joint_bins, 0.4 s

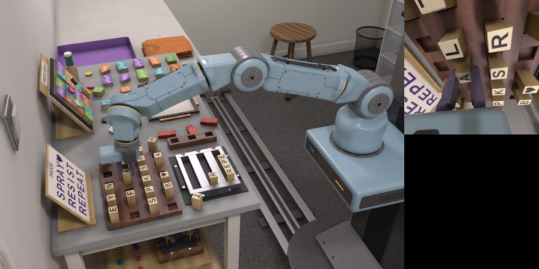R joints 0 64 2 44 -24 80 -113, 773 13 31, 6 1 -100, -100 -3 -6, 20. Torso joints 504. Base. Camera 779 939 794, -18 -79 -58, -97 25 -3

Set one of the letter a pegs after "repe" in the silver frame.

128 123 127 125 125 138 124 2 128 128 128 128
